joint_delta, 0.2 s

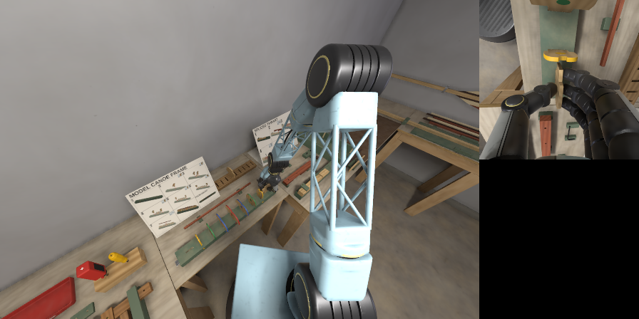R joints -8 36 4 129 -3 9 -32, 569 114 110, 10 6 -99, 69 71 11, 4, tips 0 -15 176, 30 12 178, 0 12 178, -30 12 178. Torso joints 652. Base. Camera 18 214 951, 66 9 -74, 13 -99 0

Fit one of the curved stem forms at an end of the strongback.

R499501499500500499500502t500499500i500502500m500502500r500502500 B500500500
